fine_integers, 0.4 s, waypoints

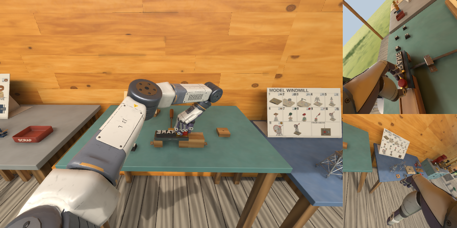R 537 -199 332, 0 0 -100, 100 0 0, 96, tips 15 -12 123, 21 106 124, 4 106 125, -13 107 122, -28 104 102. L 590 403 78, 0 0 -100, 83 -56 0, 29, tips 15 -25 125, 24 -69 125, 6 -68 125, -10 -40 66, -21 -39 60. Head 42 28. Camera 117 61 482, 65 59 -47, 67 -74 0
53746,-19863,33200,-22212,-22201,-2,9600,1494,-1202,12307,2111,10564,12424,395,10632,12533,-1254,10667,12163,-2810,10436,10222,59022,40339,7819,27693,14804,-21,2861,1523,-2492,12465,2408,-6876,12542,641,-6831,12529,-955,-4041,6573,-2096,-3873,5974,7393,4897

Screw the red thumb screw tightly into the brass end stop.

53749,-19842,33196,-22212,-22201,0,9600,1492,-1200,12307,2112,10562,12425,393,10631,12533,-1256,10666,12164,-2811,10435,10223,59016,40328,7704,28658,12834,-34,573,1533,-2827,12382,2415,-5940,12553,640,-6331,12529,-960,-4050,6520,-2071,-3865,5969,7387,4899
